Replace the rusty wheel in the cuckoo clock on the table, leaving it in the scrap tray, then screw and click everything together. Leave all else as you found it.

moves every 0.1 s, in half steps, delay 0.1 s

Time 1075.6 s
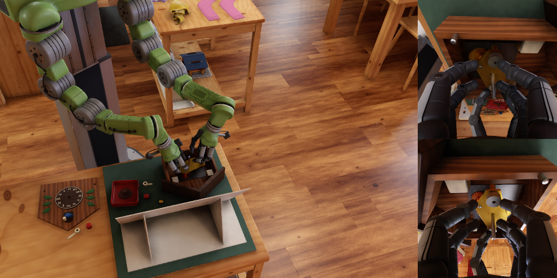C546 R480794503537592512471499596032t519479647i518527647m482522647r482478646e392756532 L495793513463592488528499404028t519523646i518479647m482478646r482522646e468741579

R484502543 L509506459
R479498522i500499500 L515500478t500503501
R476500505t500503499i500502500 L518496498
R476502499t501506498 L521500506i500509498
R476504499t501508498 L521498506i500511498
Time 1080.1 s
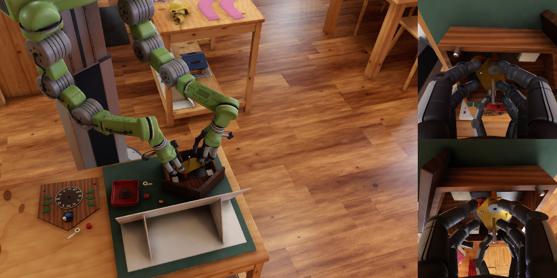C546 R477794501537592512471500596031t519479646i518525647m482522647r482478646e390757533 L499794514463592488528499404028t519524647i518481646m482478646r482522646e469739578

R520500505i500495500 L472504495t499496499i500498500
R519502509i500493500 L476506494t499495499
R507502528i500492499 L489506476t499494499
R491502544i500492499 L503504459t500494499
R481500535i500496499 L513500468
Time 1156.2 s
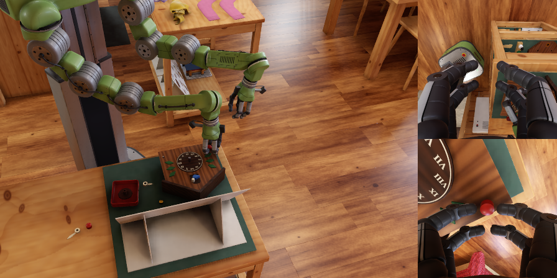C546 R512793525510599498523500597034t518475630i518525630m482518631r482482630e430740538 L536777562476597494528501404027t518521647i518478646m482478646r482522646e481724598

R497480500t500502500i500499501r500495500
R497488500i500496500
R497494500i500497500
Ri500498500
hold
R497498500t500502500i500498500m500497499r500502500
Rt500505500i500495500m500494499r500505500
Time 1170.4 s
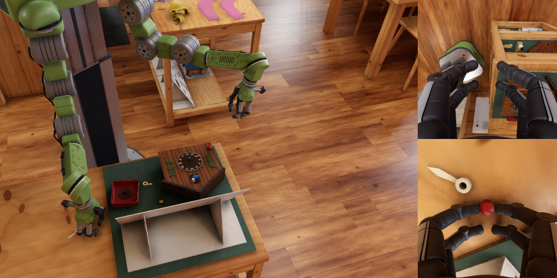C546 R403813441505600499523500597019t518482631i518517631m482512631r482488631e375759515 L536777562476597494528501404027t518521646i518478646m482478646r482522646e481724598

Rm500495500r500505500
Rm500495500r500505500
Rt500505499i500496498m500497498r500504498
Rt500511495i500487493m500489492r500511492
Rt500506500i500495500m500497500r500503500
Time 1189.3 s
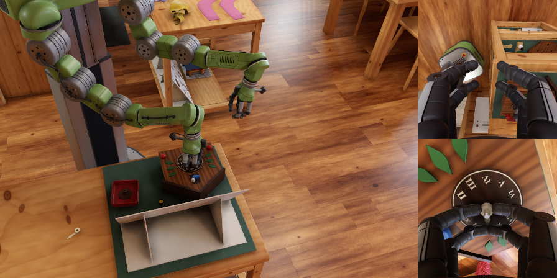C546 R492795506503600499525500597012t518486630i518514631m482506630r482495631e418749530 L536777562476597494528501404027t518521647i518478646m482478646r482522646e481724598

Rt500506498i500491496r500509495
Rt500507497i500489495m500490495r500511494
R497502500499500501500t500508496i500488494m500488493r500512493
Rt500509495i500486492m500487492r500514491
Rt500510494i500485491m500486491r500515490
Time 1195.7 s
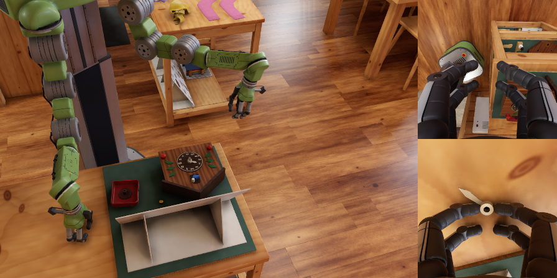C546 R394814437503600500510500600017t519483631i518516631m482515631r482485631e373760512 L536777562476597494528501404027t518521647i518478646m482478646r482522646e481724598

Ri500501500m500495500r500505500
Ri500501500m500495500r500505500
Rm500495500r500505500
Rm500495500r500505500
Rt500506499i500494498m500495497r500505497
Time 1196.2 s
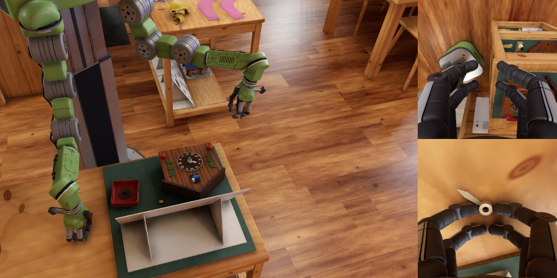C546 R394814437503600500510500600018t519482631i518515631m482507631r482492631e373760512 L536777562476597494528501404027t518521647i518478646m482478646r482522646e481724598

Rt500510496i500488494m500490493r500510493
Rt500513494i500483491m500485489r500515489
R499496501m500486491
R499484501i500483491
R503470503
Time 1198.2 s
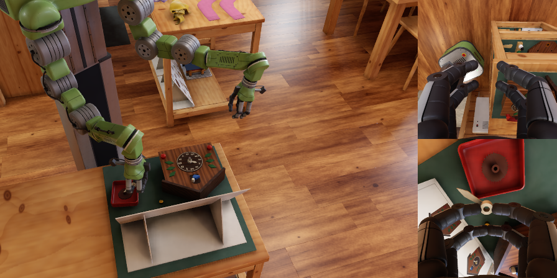C546 R447789474502600499511501599012t519485630i518513631m482506630r482494630e393753524 L536777562476597494528501404027t518521647i518478646m482478646r482522646e481724598

R584476560
R584476560
R584474560
R584474560
R582476558500502497500
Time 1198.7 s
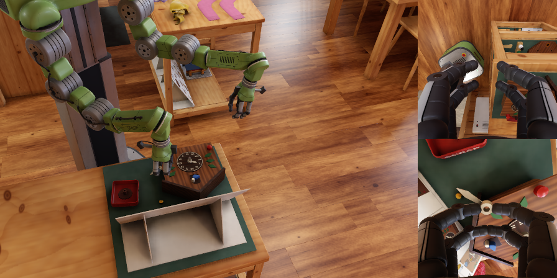C546 R470783490502600499512501599012t519485630i518513631m482506630r482494630e407748526 L536777562476597494528501404027t518521646i518478646m482478646r482522646e481724598

R581478557
R579484556
R568500547
R551516537
R527524520
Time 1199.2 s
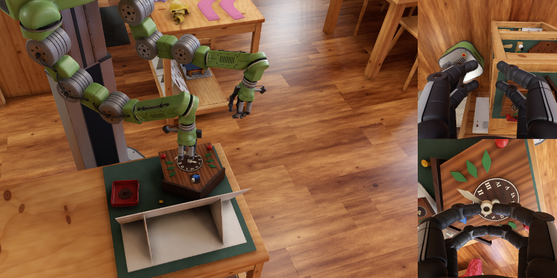C546 R490781505502600499513501599012t519485630i518513631m482506630r482494630e420744530 L536778562476597494528501404027t518521647i518478646m482478646r482522646e481724598

R507524507
R497516500
R496506499
hold
hold
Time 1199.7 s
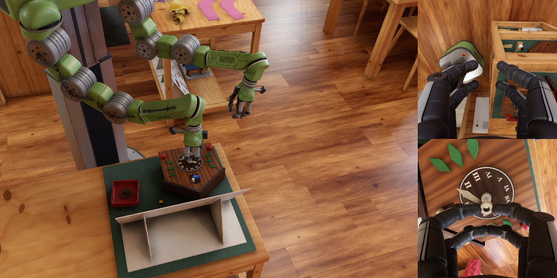C546 R493785507503600499513500599012t519485630i518513631m482506630r482494630e421746530 L536777562476597494528501404027t518521647i518478646m482478646r482522646e481724598

hold
hold
R496498499
R494498497
hold
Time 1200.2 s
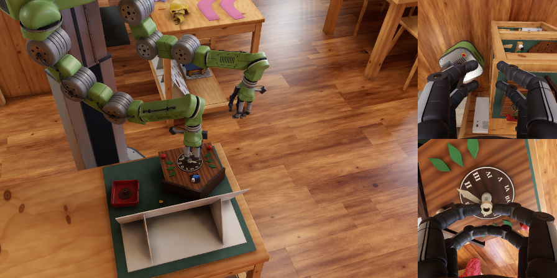C546 R493785506503600499513501599012t519485630i518513631m482506630r482494630e420746530 L536777562476597494528501404027t518521646i518478646m482478646r482522646e481724598

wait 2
R497500500
R497504500t499510495i501483489
R497506500503498500500
R499508501
R497508500
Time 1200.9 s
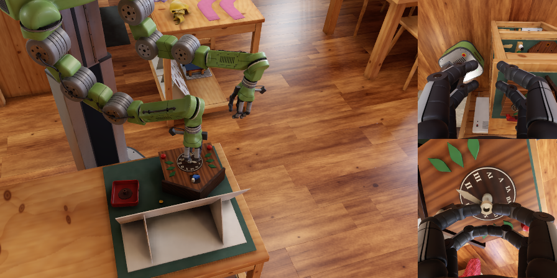C546 R493786506503600500513500599012t518485630i518513631m482506630r482494630e420746530 L536777562476597494528501404027t518521646i518478646m482478646r482522646e481724598

R497506500
R497506500
R496504502
R496504502
hold
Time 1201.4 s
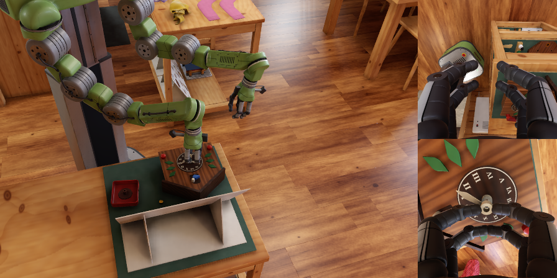C546 R493788507503600500512499599012t518485630i518513631m482506630r482494630e420747530 L536777562476597494528501404027t518521646i518478646m482478646r482522646e481724598

R497502500
R497502500
R497506500
R496508499
R496510499
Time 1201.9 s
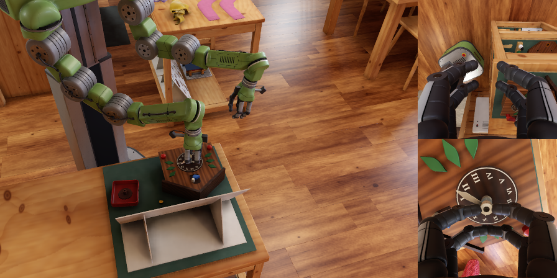C546 R493790507503600500512499599012t518485630i518513631m482506630r482494630e420747530 L536778562476597494528501404027t518521646i518478646m482478646r482522646e481724598

R497510500
R497510500
R497508500
R496506502499500499500
hold
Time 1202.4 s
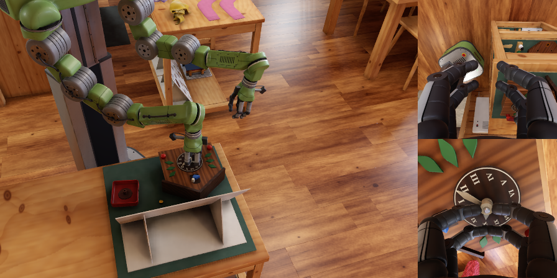C546 R493792506503600500513499599012t518485630i518513631m482506630r482494630e419748530 L536777562476597494528501404027t518521646i518478646m482478646r482522646e481724598

R497500500
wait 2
R497500500t500505498i500490495m500492496r500508496
Rt500500499i500499500m500499500r500501500
Rt500499500i500501500m500501500r500499500
Rt500498500i500502500m500502500r500498500
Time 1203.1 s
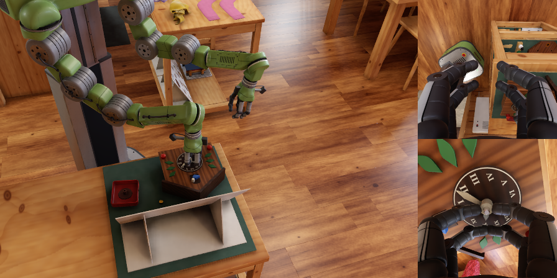C546 R493793506503600500513500599014t518484630i518514631m482506630r482494630e419749530 L536777562476597494528501404027t518521647i518478646m482478646r482522646e481724598

R496498499t500498500i500502500m500502499r500498499
R496494499t500497500i500503500m500503500r500497500
R497478500t500493500i500508500m500512500r500488500
R496462499500498500500t500495500
R488456489500488500500t500499500i500503499m500510500
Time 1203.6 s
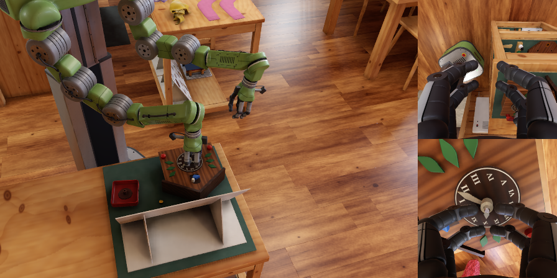C546 R493789506503600500512500599028t518478631i518521631m482516630r482484630e420747530 L536777562476597494528501404027t518521647i518478646m482478646r482522646e481724598

R477462478500476500500
R469470468500468500500r500498500
R466476466501462501500i500499500
R465480464501462501500
R465480464500462500500
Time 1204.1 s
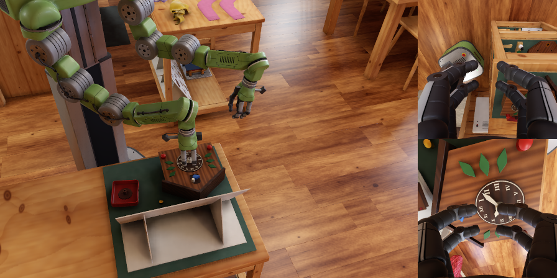C546 R486782499503600501484499599026t518479630i518521630m482521630r482480630e416744526 L536777562476597494528501404027t518521647i518478646m482478646r482522646e481724598

R462478467500462500500
R459476470499462501500
R457472473499462501500
R454466473501462501500
R458462472501462501500
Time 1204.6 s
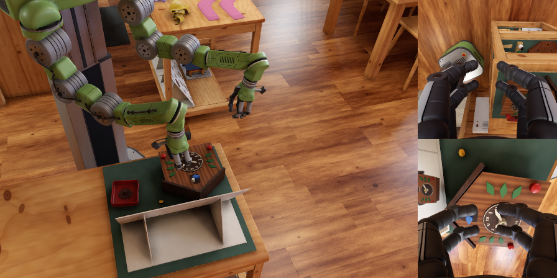C546 R476775490503600502451499587026t518479630i518521630m482521630r482480630e410740523 L536777562476597494528501404027t518521647i518478646m482478646r482522646e481724598

R467460468500462500500
R471458467500462500500
R472460465500460500500
R473472461500462500500
R475488463500462500500
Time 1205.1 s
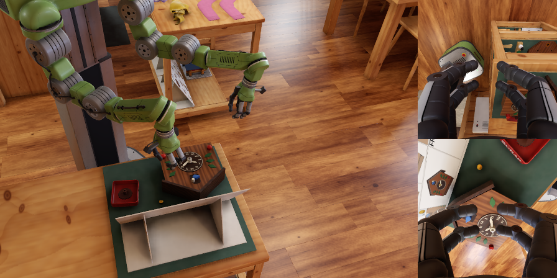C546 R469766481502600503424500565026t518479630i518521630m482521630r482480630e407730520 L536777562476597494528501404027t518521647i518478646m482478646r482522646e481724598

R476522464501464499500
R476556467501468499500
R481586474500474500500
R485600481499482499500
R490608490499490499500
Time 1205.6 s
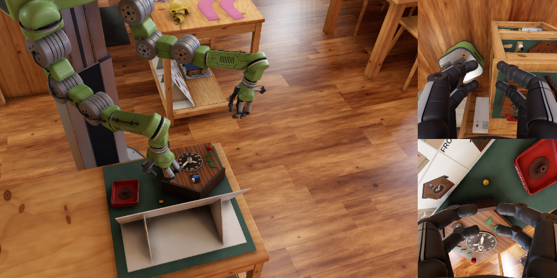C546 R464781473501600505410499543026t518479630i518521630m482521630r482480630e404738516 L536777562476597494528501404027t518521646i518478646m482478646r482522646e481724598

R493608496499494499500
R496604499499496499500
R496592499
R497556500
hold
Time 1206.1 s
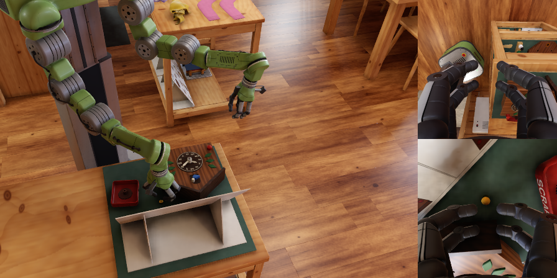C546 R463805472501600505408499539026t518479630i518521630m482521630r482480630e402749517 L536777562476597494528501404027t518521647i518478646m482478646r482522646e481724598

hold
hold
hold
hold
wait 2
R499500501
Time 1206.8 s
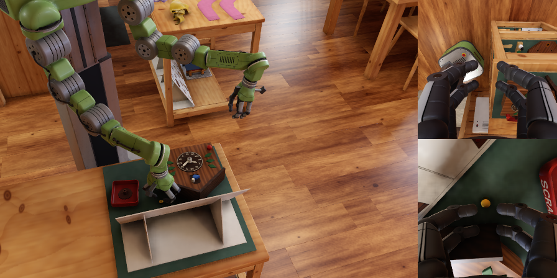C546 R464806472502600504408500540026t518479630i518521630m482521630r482480630e402749518 L536777562476597494528501404027t518521646i518478646m482478646r482522646e481724598

hold
R499498501
hold
hold
R500512500
R500524500
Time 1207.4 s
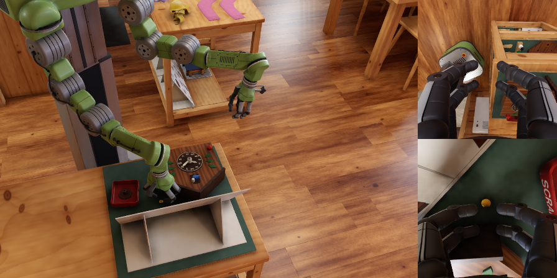C546 R464806472502600504408500540026t518479630i518521630m482521630r482480630e402750518 L536777562476597494528501404027t518521647i518478646m482478646r482522646e481724598

R500526500
R500518500
R499508501
hold
hold
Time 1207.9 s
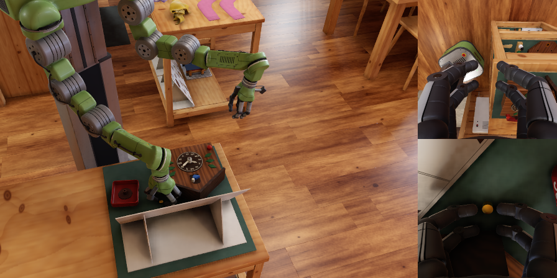C546 R464811472502600505408500540026t518479630i518521630m482521630r482480630e402751518 L536777562476597494528501404027t518521646i518478646m482478646r482522646e481724598

hold
R497500500t501505500i500495500m500496500r500505500
hold
Ri500495500m500496500
Rt500503500i500495500m500496500r500505500
Ri500495500m500496500r500505500
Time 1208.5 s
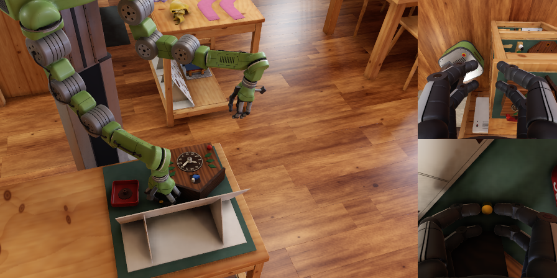C546 R464811472502600504408500540017t519484630i518516630m482517630r482484630e402751518 L536777562476597494528501404027t518521646i518478646m482478646r482522646e481724598

Rt500503500i500495500m500496500
Rt500498500i500500499m500496500r500505500
Ri500501500m500496501r500505501
Rm500496500r500505500
Rm500495500r500505500
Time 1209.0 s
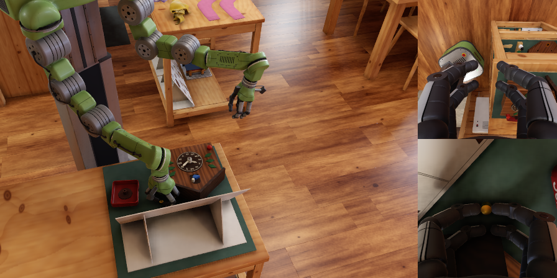C546 R464811472502600504408500540015t519483631i518514631m482511631r482491631e402751518 L536777562476597494528501404027t518521647i518478646m482478646r482522646e481724598

Rm500495500
Rm500495500r500503500
Rt500505498i500495497m500496497r500504497
Rt500511495i500485492m500487491r500514491
Rt500506500i500495500m500497499r500502499
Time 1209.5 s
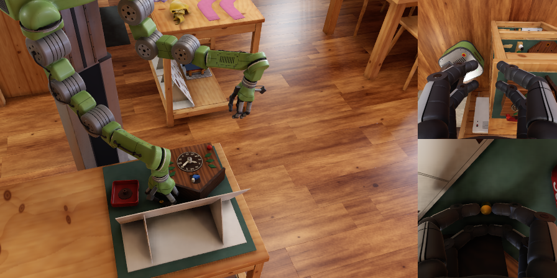C546 R464811472502600504408500540012t519485630i518513630m482507630r482494631e402751518 L536777562476597494528501404027t518521647i518478646m482478646r482522646e481724598

Rt500505498i500493497m500492496r500508496
Rt500511494i500485491m500483490r500516489
Rt500515489i500477483m500477482r500523482
R499490501
R499474501t499515490i500476483m500477482r500524482
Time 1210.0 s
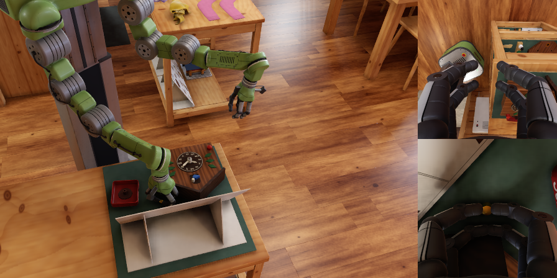C546 R464811472502600504408500540009t519488630i518512630m482505630r482496630e402751518 L536777562476597494528501404027t518521647i518478646m482478646r482522646e481724598

R499446501i500476484m500477483
R500416503500502500500
R503396506500506500500r500523482
R509390511501510501500
R515400519501518501500
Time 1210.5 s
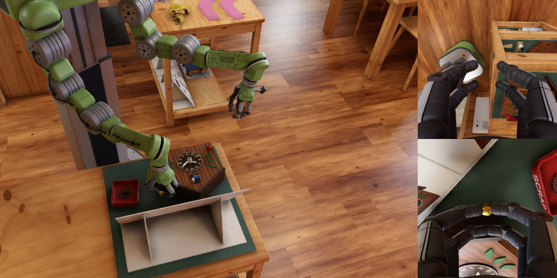C546 R465795473502600504409500542009t517488630i518512630m482506630r482496630e403746518 L536777562476597494528501404027t518521646i518478646m482478646r482522646e481724598

R522418526501526501500
R525444532501534501500
R528468535500538500500e520480508
R529488536500538500500e520492511
R528496535500538500500e519498512
